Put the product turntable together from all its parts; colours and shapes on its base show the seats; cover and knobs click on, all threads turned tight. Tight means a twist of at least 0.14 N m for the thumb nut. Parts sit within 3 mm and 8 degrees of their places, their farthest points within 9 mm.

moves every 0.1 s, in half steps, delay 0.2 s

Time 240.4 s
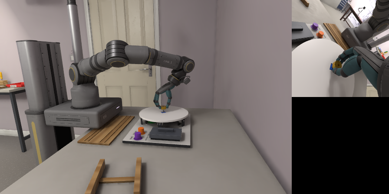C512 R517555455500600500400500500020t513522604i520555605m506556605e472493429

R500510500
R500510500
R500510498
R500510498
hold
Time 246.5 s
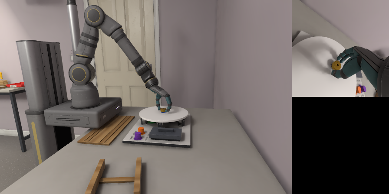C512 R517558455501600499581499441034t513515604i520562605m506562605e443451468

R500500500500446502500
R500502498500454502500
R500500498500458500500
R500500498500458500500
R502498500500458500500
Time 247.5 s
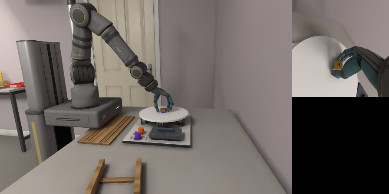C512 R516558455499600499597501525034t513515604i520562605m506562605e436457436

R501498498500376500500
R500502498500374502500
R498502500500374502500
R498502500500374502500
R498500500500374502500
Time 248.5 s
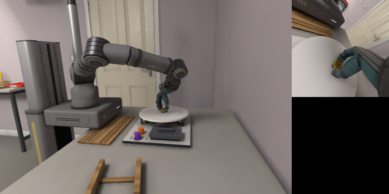C512 R516558455501600500439501579034t513515604i520562605m506562605e462493420

R500498502498390500500t500505500i500496500m500495500
R500498500498410500500e527500533
R500498500498444500500t500505500m500495500
Rt500504500i500497500m500495500
Rt500504500i500497500m499500500
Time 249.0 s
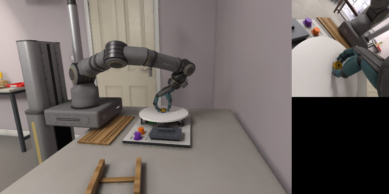C512 R517558455501600500400501504026t513520604i520559605m506558605e472494429

Rt500499500i500497501m500501500
Ri500497501
Ri500496500
R498500500500520500500i500494500
R498500500500546500500t500505499i499497499m500497499
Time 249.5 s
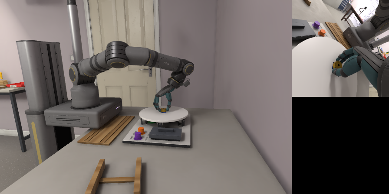C512 R516558455501600500400501498025t513520605i520556606m505558605e472494430

R498500500500578500500t501510498i499496498m500495498
R500500500502604500500
R500500500502620500500t501510498i499495499e446494448
R500498500502626500500t501512498i499494499m500496499
R500498500502626500500t502513497i498493498m500495499
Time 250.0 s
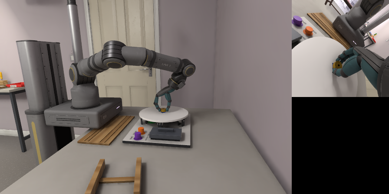C512 R516558455501600499413501549021t512521604i521554605m506556604e466493423

R500498500502626500500t502514496i498492497m499494498
R500500500500626500500e405454466
R502500500500626500500t502516496i499491498m500493498
R502498500502626500500t502517495i498490497m500492497
R502498500501626498500t502518495
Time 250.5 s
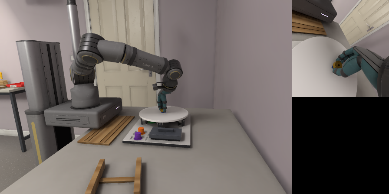C512 R516558455500600499496501600020t512522604i520554605m505556605e446484414

R502500500501626498500
R502500500500626498500
R501500498500618500500
R500502498500608500500
R500502498500594500500
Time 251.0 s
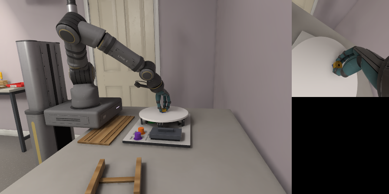C512 R516558455500600500583500556020t512522604i520554605m505556605e435462429

R499500496500572498500
R501498496500554498500
R501500496500542500500
R501500496498540500500e511492569
R501498498498538500500
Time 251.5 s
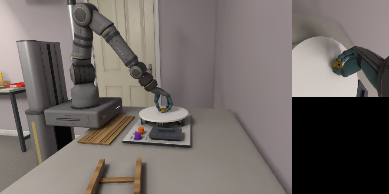C512 R516558455500600500600500496020t513523604i520555605m505556605e440451456

R501498496498540500500
R501498498500548500500
R501500496500560500500
R501500496498566500500
R501500496498576500500
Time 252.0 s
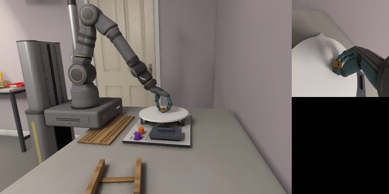C512 R516558455501600500592499461020t514523604i520555605m505556605e442450467

R501500496500594500500t498517494i498488496
R500500498500612500500
R500500498500622502500
R498500499500626502500t498519494i499490497m500495498
R498500499500626502500
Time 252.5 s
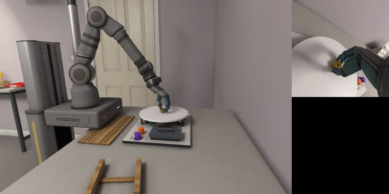C512 R517558455501600500541499409020t514521604i520554605m505554604e451454470

R498500500500618500500t499512497i499495499m500497499
R498500500500600500500t500502500i499499500m500499500
R498500500500572500500t501499500i499501500m500501500
R498500500500538502500t501499500i499502500m500502500
Rt501499500i499503500m500503500
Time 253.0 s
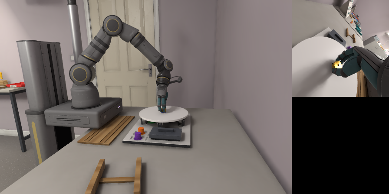C512 R516558455501600499452500412022t513519605i521554605m505554605e465463471

R502500500500502500500t500499500i500503500m500503500
Rt500496499i500506499m500505500
Rt499497500i500505500m500505501
Rt499498500i500504500
R502500500500490500500t499500500
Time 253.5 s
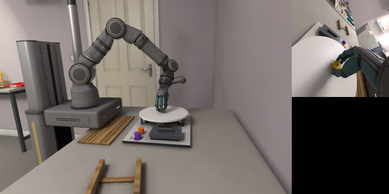C512 R516558455500600499443500418030t514516604i520559605m505559604e466464471

R502500500500468500500i500501500m500501500
R501500498500438500500t500501500m500501500
R500498498500406500500t500501500
R500498498500386500500
R500498500500376500500
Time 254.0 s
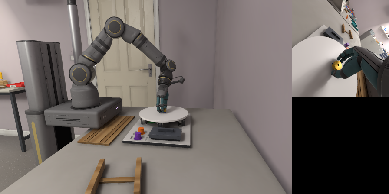C512 R516558455500600499466499406034t513515604i520562605m505562605e461461471

R500500500500374500500
R500500500500374500500
R500500498500382500500
R500498500500402502500
R500498500500420500500
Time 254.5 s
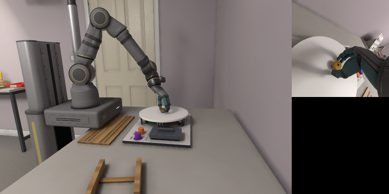C512 R516558455501600499560499420034t513516605i520562605m505562605e446452468

R502498500500430500500
R502500500500438500500
R500502498500448502500
R500502498500456502500
R500500498500458502500
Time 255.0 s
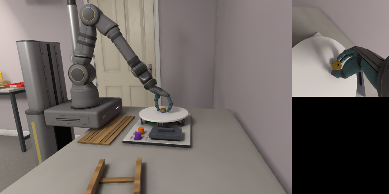C512 R516558455501600499595499470034t513516605i520562605m505563605e441450464

R502500500500458500500
R501498498500458500500
R502498500502450500500
R502498500502430500500
R504496499501412498500
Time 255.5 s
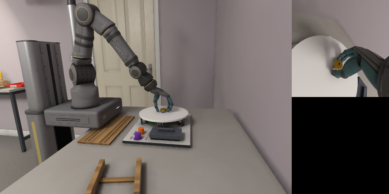C512 R516558455499600499600501504034t513516605i520562605m505563605e439452449

R503496497501394498500
R503496495500384498500
R503498495500376500500
R501500498500374502500
R500502502500372502500
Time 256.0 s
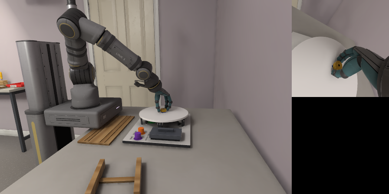C512 R516558455501600499568500573034t513516605i520562605m505563605e436473417

R499502502500372502500
R497502503500374502500
R496500501499374502500
R498500500499372502500
R499498502499374502500t500502500i500499500m500498500
